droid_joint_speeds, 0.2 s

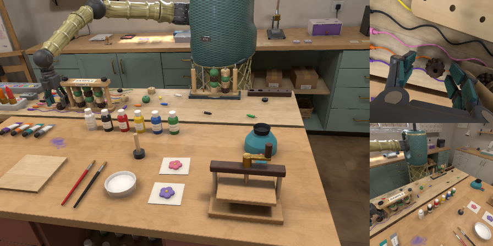R joints 108 45 48 64 -65 -71 -6, 902 -531 877, 0 0 -100, -26 97 0, 73. Torso joints 611. Base. Camera 1735 662 1467, -75 -42 -51, -44 89 -7

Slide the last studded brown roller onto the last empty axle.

[-0.03, -0.01, -0.02, 0.01, 0.00, 0.05, 0.01, 0.35, 0.000, 0.000, 0.000, 0.00]
